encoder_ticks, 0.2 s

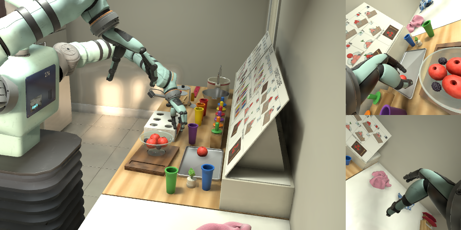R joints 112 85 -67 99 -120 107 -173, 479 -290 463, 0 0 -100, 100 0 0, 81, tips 13 -10 103, 18 89 104, 3 90 105. L joints 64 83 -74 106 106 -34 4, 497 274 112, 2 -13 -99, -79 61 -9, 13, tips 13 -21 105, 13 -58 105, 5 -37 62. Torso joints 284. Base. Camera 717 -1072 697, -17 92 -36, 98 19 3
3326,3014,1286,3176,680,3268,84,81,13,-10,103,18,89,104,3,90,105,2778,2994,1207,3252,3255,1666,2093,13,13,-21,105,13,-58,105,5,-37,62,284,0,0,2048

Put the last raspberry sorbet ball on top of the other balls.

3326,3015,1286,3177,680,3269,84,81,13,-10,103,18,89,104,3,90,105,2801,2875,1237,3062,3385,1541,1922,13,13,-21,105,13,-57,105,5,-36,62,284,0,0,2048
